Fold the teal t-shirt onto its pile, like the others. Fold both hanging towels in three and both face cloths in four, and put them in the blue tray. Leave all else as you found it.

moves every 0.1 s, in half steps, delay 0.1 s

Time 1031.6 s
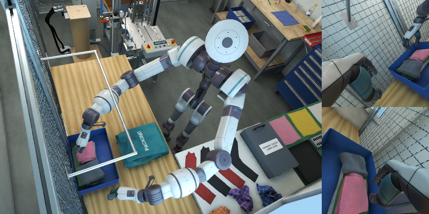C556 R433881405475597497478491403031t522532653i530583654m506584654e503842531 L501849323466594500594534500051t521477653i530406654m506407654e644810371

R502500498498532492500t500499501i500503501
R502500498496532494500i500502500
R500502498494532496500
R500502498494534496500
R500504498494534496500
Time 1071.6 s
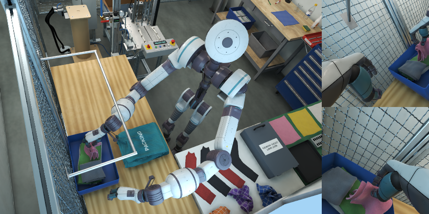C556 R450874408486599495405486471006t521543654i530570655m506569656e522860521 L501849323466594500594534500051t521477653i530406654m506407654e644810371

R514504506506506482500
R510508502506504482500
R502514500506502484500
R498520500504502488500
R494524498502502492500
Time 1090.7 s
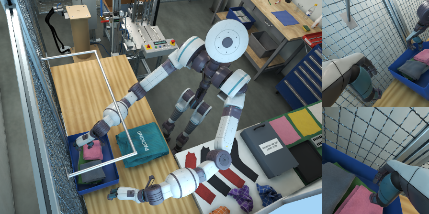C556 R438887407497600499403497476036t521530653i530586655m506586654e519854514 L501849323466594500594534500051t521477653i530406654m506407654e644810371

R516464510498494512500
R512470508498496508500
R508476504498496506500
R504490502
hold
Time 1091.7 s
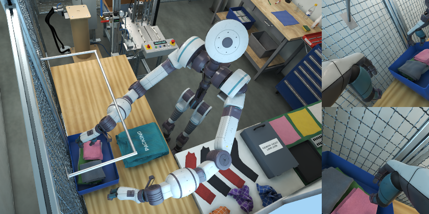C556 R441877408487599495405486472036t521530653i530586655m506586654e519857520 L501849323466594500594534500051t521477653i530406654m506407654e644810371

R516472512500496504500t500493500i500507500m500507500 L520500516500498500500t500507500i500493500m500493500
R528458528498492506500t500490500i500510500m500510500 L534500526500496500500t500510500i500490500m500490500
R535452544498490508500t500489500i500511500m500510500 L544498537500496500500t500511500i500489500m500489500
R539454554498490508500t500488500i500511500m500511500e493514566 L548498541500496500500t500512500i500489500m500489500
R539460560498492506500t500488500i500511500m500511500e493512570 L548500541500496500500t500512500i500489500m500489500
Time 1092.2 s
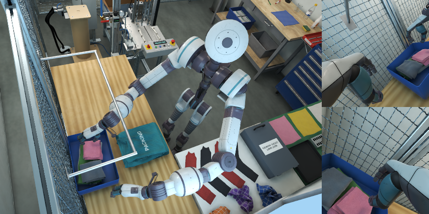C556 R446869413482598493407481467055t521521653i530596655m506596655e519859528 L507849328466594499594534502070t521487653i530396654m506396654e655811369

R537470564500492506500t500488500i500511500m500511500 L546502539502496500500t500512500i500489500m500489500
R537476564500490506500t500489500i500511500m500511500 L546502539502496500500t500511500i500489500m500489500e566494493
R537478566498490504500t500489500i500511500m500511500 L548498537t500511500i500493501m500489500
R539482570498490504500t500489500i500511500m500511500 L550500539500496500500t501510499i500491500m500489500
R537488574498488504500t500489500i500509500m500511500 L548500539500496502500t501508499i500492499m500491500
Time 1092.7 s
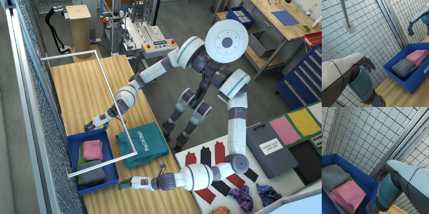C556 R456860430476597489412474460091t521503653i530614655m506614655e519863548 L520849338466594497594534506107t521506653i530379655m506379654e673810367

R535490574498486504500t501489499i500510499m500511500 L546498537502496502500
R531492576498488502500t501491499i500508499m500510500e505494598 L544496533502494502500
R529494576498490502500 L542498531
R527494576498490502500i500502500 L540500530500496500500i500498499
R527494576500488502500 L538498528500496500500
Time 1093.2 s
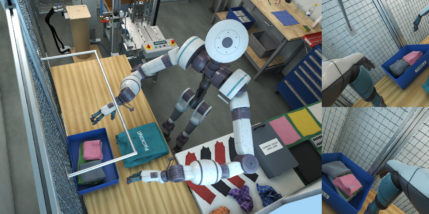C556 R465857449473595484418469452119t522487652i530629654m506630655e521863573 L532849347464593495593536511119t522513652i530372654m506370654e688810368

R527496576500490502500 L538498528502496500500e544492505
R527498576498492502500 L538496528502496500500
R525498578498492502500 L540496526500496500500
R525498578498490502500 L538498526500496500500
R525498576498490502500 L538498526
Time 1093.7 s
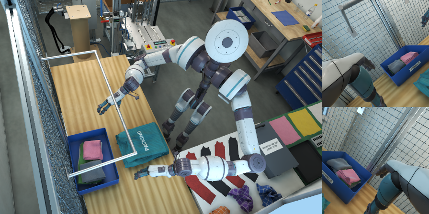C556 R472856470472594480424466445119t522486652i530627654m506630655e527858600 L542848354464593494592537515119t522513652i530375655m506370654e700809369

R525498576500492502500 L536498526500496500500
R525500576500492502500 L536498526500496502500
R523500574500492502500 L536496526
R519500560500494500500e541464575 L530498522500498500500
R513500542500496500500e531474550 L520496514
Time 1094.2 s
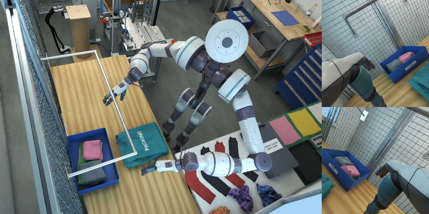C556 R479855490471593476430463439119t522486652i530627654m506630655e538847626 L552847361463593492591538518119t522513652i530375655m506370654e711809372

R506502522e518486526 L510502506
R500502506500500500500e506494508 L502502500
hold
hold
hold
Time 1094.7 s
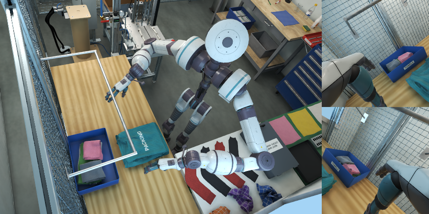C556 R480855495472593475431462438119t522486652i530627654m506630655e543843633 L555847363463593492591538518119t522513652i530375655m506370654e713808373

hold
hold
R500500500
hold
hold
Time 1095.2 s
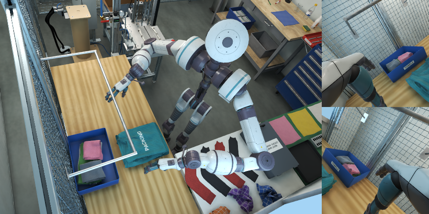C556 R480855496472593475431462438119t522486652i530627654m506630655e543843633 L555847364463593492591538518119t522513652i530375655m506370654e713808373

hold
hold
hold
hold
hold
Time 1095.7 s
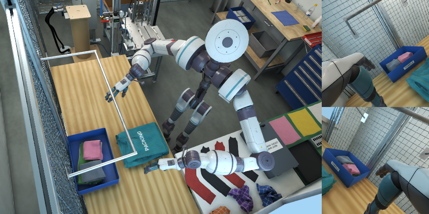C556 R480855496472593475431462438119t522486652i530627654m506630655e543843633 L555847363463593492591538518119t522513652i530375655m506370654e713808373

hold
hold
hold
hold
hold
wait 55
done
